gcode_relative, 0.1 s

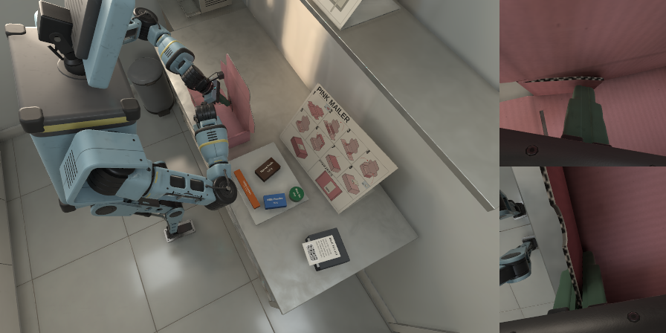R 362 -21 25, 0 14 -99, 100 -2 -1, 3. L 499 95 55, 54 -27 -80, -44 -90 1, 0. Base. Camera 235 -677 1071, 19 39 -90, 90 -44 0

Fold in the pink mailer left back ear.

T1 G91 G1 X0.0 Y0.0 Z0.0 A0.0 B0.0 C0.0 S0.0
T2 G91 G1 X-9.8 Y8.2 Z-0.5 A0.5 B-0.1 C-3.7 S0.0
